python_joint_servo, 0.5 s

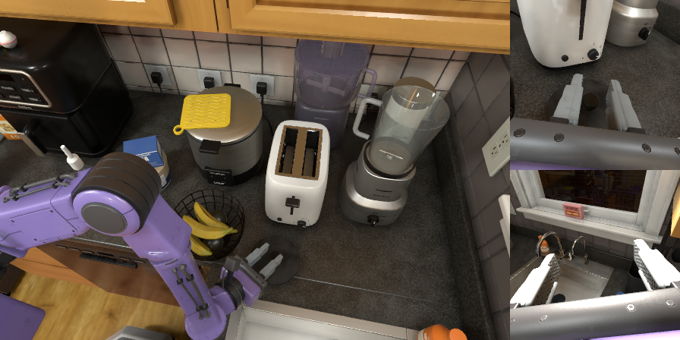R joints 148 96 73 113 93 61 -30, 501 -378 512, 87 44 -20, 48 -86 16, 94. L joints 119 11 11 111 28 95 135, 526 388 76, 50 81 -31, 85 -53 0, 32. Torso joints 840. Camera 568 117 815, -14 56 -81, 98 19 -4
right.servo_j([2.589, 1.684, 1.282, 1.970, 1.615, 1.062, -0.532])
right.gripper.move(0.094)
left.servo_j([2.084, 0.199, 0.189, 1.934, 0.486, 1.654, 2.351])
left.gripper.move(0.032)
torso.move(0.840)

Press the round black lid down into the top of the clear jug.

left.servo_j([2.062, 0.199, 0.186, 1.923, 0.474, 1.653, 2.364])
left.gripper.move(0.055)
